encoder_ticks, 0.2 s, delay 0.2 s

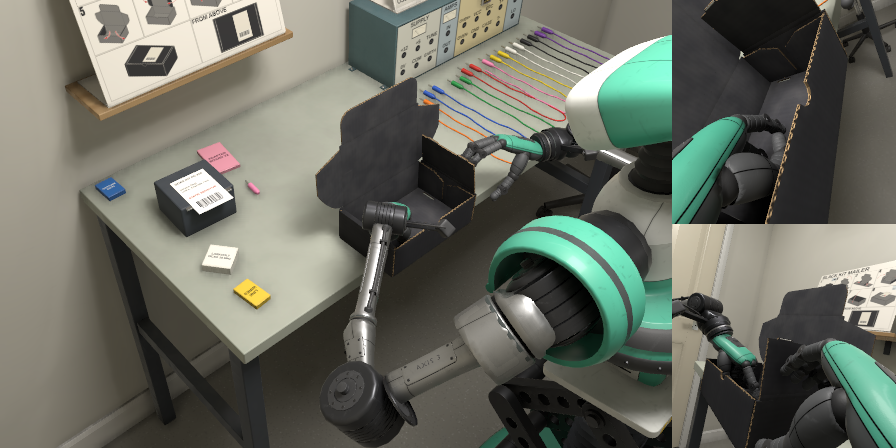R joints -7 41 3 120 121 -49 -51, 403 -126 932, 9 82 -57, 56 43 71, 70, tips 15 4 125, 21 90 126, 4 89 125, -13 88 121, -27 91 109. L joints 42 50 -47 122 57 -59 1, 445 72 854, 7 -7 -100, -58 81 -9, 0, tips 33 -78 95, 29 -110 121, 5 -40 64, -10 -38 59, -22 -37 55. Torso joints 229. Base. Camera -211 848 1862, 53 -50 -68, -69 -73 0
1969,2520,2084,3416,3424,1486,1468,70,15,4,125,21,90,126,4,89,125,-13,88,121,-27,91,109,2520,2617,1510,3437,2699,1371,2062,0,33,-78,95,29,-110,121,5,-40,64,-10,-38,59,-22,-37,55,229,0,0,2048

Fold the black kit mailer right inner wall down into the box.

2126,2526,1991,3350,3396,1378,1368,13,17,45,117,20,65,123,4,71,123,-13,77,121,-27,78,109,2529,2608,1495,3423,2694,1342,2058,0,33,-78,95,28,-86,126,5,-40,65,-10,-37,59,-22,-37,55,229,0,0,2048
